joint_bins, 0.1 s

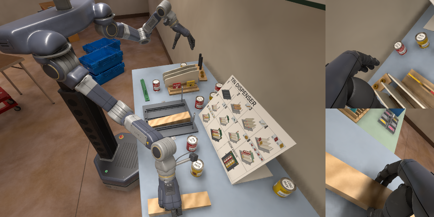R joints 6 42 36 59 -46 -65 40, 555 -505 37, -1 0 -100, 31 -95 0, 44, tips 15 16 124, 24 75 125, 7 75 125, -9 40 62, -21 39 56. L joints 57 67 -52 104 52 -97 24, 515 293 299, 0 0 -100, -100 0 0, 96, tips 15 12 123, 21 -106 124, 4 -106 125, -13 -107 122, -28 -104 102. Torso joints 669. Base. Camera 579 -688 720, -16 70 -69, 98 17 -5

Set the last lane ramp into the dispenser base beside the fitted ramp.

127 128 128 140 136 122 110 79 128 128 128 128 128 128 128 128 128 128 128 127 128 128 128 128 128 128 128 128 128 128 255 128 128 128 128 128 128 128 128 128 128 128 128 128 128 128 128 128 128 128
